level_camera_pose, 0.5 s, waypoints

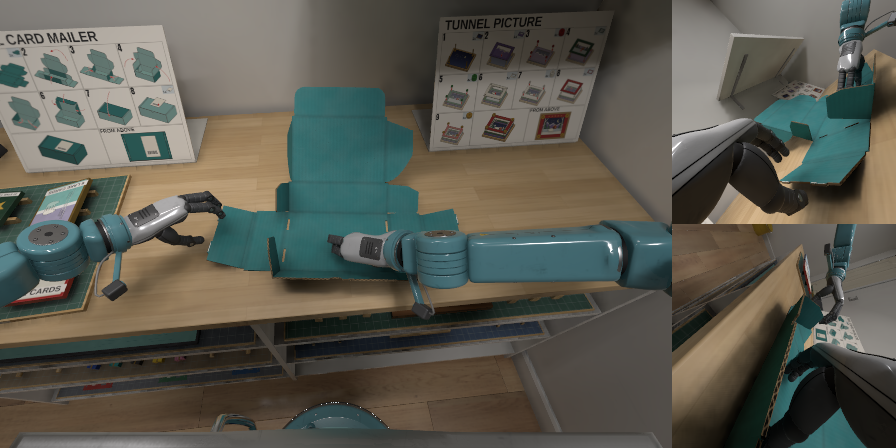R 50 520 307, 6 85 53, -98 -5 20, 84, tips 13 -5 123, 18 97 125, 4 92 125. L -255 478 338, 38 85 37, -62 53 -58, 53, tips 15 -13 124, 21 -80 125, 4 -82 126. Base. Head 0 54. Camera 534, 0 81 58, 100 0 0
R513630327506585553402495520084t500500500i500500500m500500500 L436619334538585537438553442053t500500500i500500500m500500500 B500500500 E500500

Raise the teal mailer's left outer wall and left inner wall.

R513632327507586551402496520070t503506501i503498501 L447618334538585537439553442057t500502500i501497500m500499500
